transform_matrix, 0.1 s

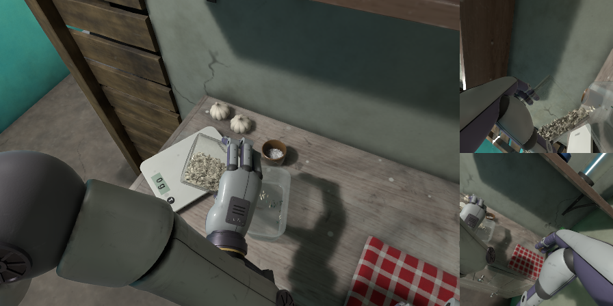R 508 0 313, 0 0 -100, 93 38 0, 106, tips 16 -12 136, 28 115 137, 5 116 138, -18 116 134. L 528 349 147, 15 85 -51, -67 -29 -68, 91, tips 17 9 136, 27 -99 138, 5 -99 138, -16 -100 134. Camera 421 58 646, 20 54 -82, 89 -45 -8
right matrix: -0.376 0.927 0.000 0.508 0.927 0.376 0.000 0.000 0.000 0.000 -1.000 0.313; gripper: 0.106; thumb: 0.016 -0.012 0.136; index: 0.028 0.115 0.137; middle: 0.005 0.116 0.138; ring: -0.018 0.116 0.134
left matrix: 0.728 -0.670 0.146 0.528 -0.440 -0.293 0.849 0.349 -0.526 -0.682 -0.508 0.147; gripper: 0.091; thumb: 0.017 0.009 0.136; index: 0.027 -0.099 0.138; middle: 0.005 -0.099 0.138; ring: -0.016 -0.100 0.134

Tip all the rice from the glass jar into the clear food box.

right matrix: -0.376 0.926 0.000 0.508 0.926 0.376 0.000 0.000 0.000 0.000 -1.000 0.313
left matrix: 0.694 -0.709 0.123 0.532 -0.419 -0.260 0.870 0.344 -0.585 -0.655 -0.478 0.152; gripper: 0.076; thumb: 0.017 -0.032 0.137; index: 0.025 -0.080 0.138; middle: 0.005 -0.088 0.137; ring: -0.015 -0.094 0.134
